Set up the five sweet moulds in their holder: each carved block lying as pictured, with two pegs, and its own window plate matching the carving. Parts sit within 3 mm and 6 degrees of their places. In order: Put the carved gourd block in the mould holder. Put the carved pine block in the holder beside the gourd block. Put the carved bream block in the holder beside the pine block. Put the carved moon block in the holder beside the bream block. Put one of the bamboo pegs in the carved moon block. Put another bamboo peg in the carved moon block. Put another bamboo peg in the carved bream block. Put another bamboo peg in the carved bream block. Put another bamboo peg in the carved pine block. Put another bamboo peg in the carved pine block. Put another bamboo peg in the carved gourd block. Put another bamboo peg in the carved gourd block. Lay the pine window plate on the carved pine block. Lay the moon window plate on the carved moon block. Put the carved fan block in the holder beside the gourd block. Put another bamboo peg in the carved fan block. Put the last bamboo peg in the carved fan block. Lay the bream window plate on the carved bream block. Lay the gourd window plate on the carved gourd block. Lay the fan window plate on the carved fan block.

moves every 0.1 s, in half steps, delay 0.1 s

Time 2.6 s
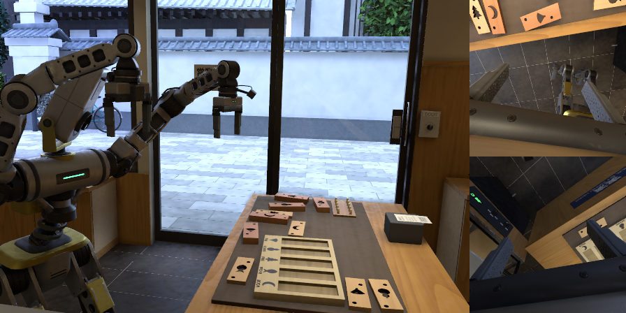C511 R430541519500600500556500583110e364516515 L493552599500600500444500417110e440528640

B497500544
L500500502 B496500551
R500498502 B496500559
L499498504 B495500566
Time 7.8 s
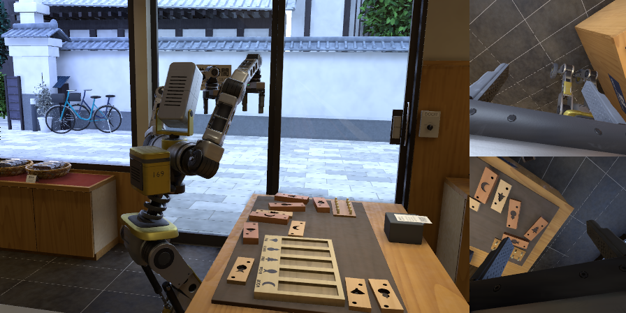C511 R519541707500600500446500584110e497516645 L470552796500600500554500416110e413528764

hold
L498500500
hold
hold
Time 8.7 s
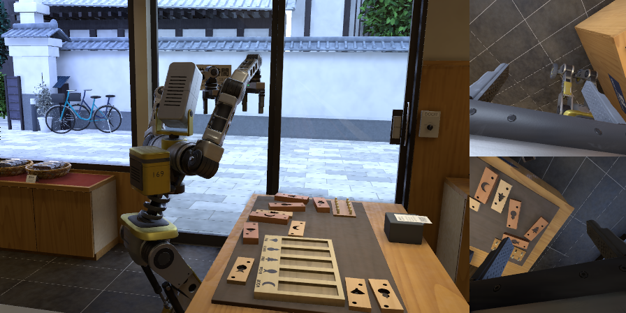C511 R520541707500600500446500584110e497516645 L469552796500600500555500416110e413528764

R552566482491512509500e566526482
R556584477488514510500e576536478
R562600469488514510500e586548471
R563612464489514508500e593562464
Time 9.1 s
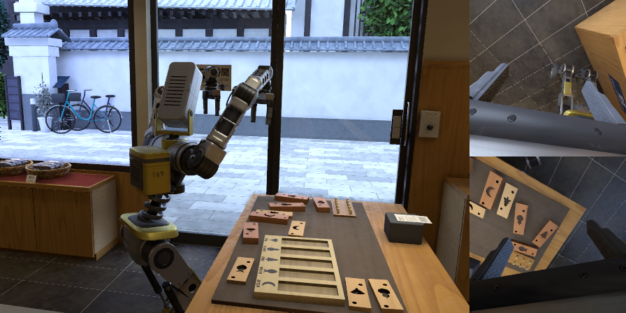C511 R529555703493599493453503588110e510522642 L470552796500600500554500416110e412528764

R561620459491516507500e594576456
R557624459495518503500e589584450
R552622456498518498500e578592442
R546614453501518494500e567596436
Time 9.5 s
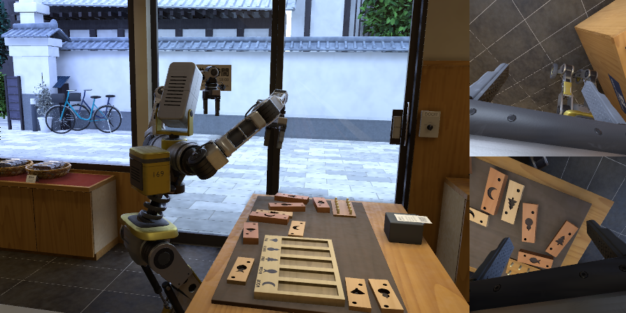C511 R542581694486598488464507593110e530537632 L470552796500600500555500416110e412528764

R542606452505520493500e553594434
R538594453508522491500e539588431
R533582457508522489500e527582435
R529566460508520487500e516572440
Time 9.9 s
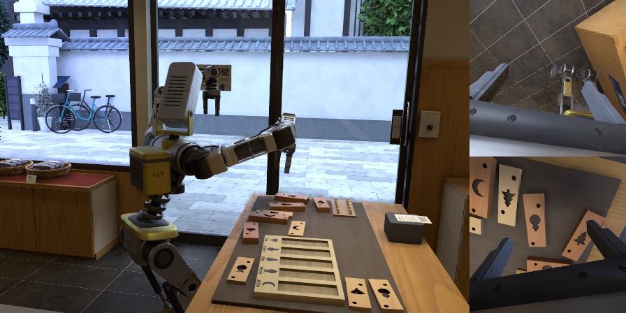C511 R552604684490599493478505597110e542557618 L470552796500600500554500416110e413528764

R524552463508518487500e507554446
R519538471506516489500e501538456
R513526480503510492500e500528474
R508514489503506496500
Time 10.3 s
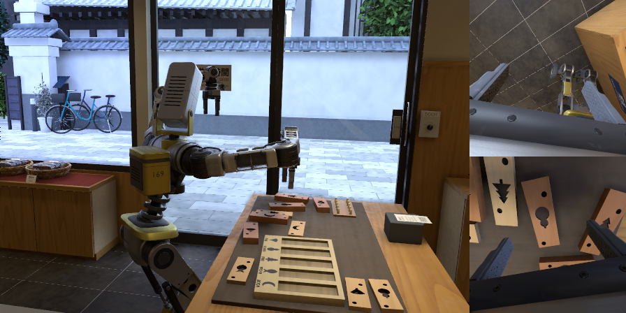C511 R557616676498600499493501600110e544570606 L470552796500600500555500416110e413528764

hold
hold
R500502500500500500460
R498514498500500500460
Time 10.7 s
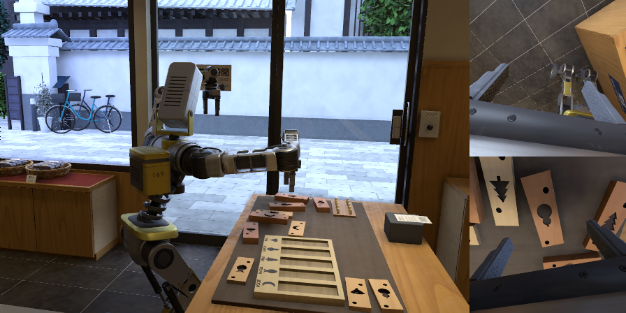C511 R558618675500600500495500600110e544572604 L470552796500600500555500416110e413528764

R496530497500500500467
R494540497
R494546497
R496556497
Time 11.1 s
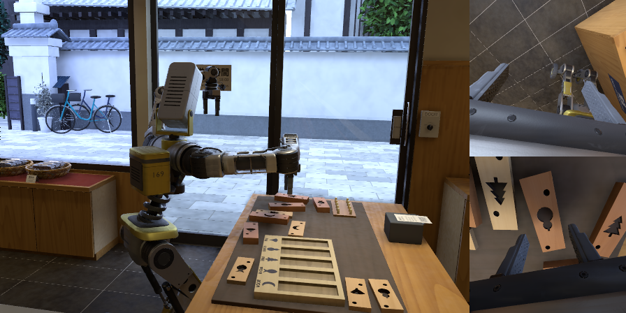C511 R557623674500600500495500600060e544574603 L470552796500600500554500416110e413528764

R496566497
R498558498
R500542500
R500522500
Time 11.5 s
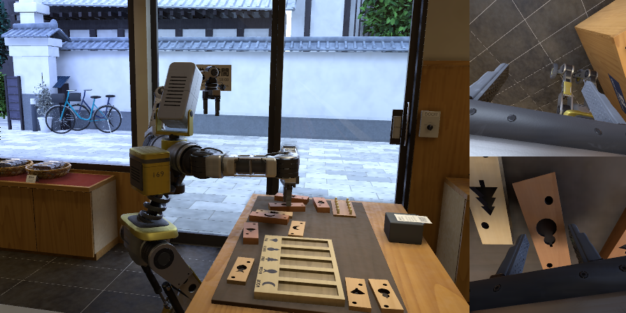C511 R556636674500600500495500600060e544579603 L470552796500600500554500416110e413528764

hold
hold
hold
R500498502500500500460
R500498500500500500460
